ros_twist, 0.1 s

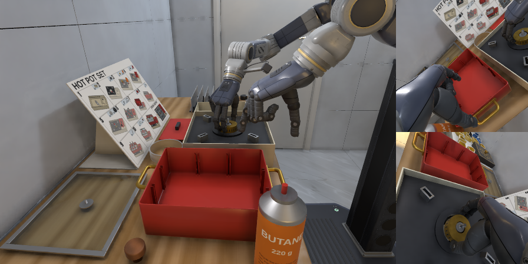R 519 82 84, -1 0 -100, 57 82 0, 54, tips 15 12 124, 24 80 125, 6 80 125, -10 42 56, -22 42 51. L 458 349 191, 0 0 -100, -97 26 0, 60, tips 15 5 124, 15 -98 126, 6 -43 74, -10 -41 66, -21 -39 60. Base. Camera 573 788 399, 6 -90 -43, -100 -4 -5

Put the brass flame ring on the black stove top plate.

right_twist: {linear: {x: -0.004, y: 0.000, z: -0.003}, angular: {x: 0.00, y: 0.00, z: 0.00}}
right_gripper: {position: 0.067}
right_thumb: {thumb_x: 0.000, thumb_y: -0.023, thumb_z: 0.000}
right_index: {index_x: 0.000, index_y: 0.031, index_z: 0.000}
right_middle: {middle_x: 0.000, middle_y: 0.031, middle_z: 0.000}
right_ring: {ring_x: 0.002, ring_y: -0.015, ring_z: 0.018}
right_little: {little_x: 0.001, little_y: -0.010, little_z: 0.022}
left_twist: {linear: {x: 0.000, y: 0.000, z: 0.000}, angular: {x: 0.00, y: 0.00, z: 0.00}}
left_gripper: {position: 0.060}
left_thumb: {thumb_x: 0.000, thumb_y: 0.000, thumb_z: 0.000}
left_index: {index_x: 0.000, index_y: 0.000, index_z: 0.000}
left_middle: {middle_x: 0.000, middle_y: 0.000, middle_z: 0.000}
left_ring: {ring_x: 0.000, ring_y: 0.000, ring_z: 0.000}
left_little: {little_x: 0.000, little_y: 0.000, little_z: 0.000}
cmd_vel: {linear: {x: 0.000, y: 0.000}, angular: {z: 0.00}}
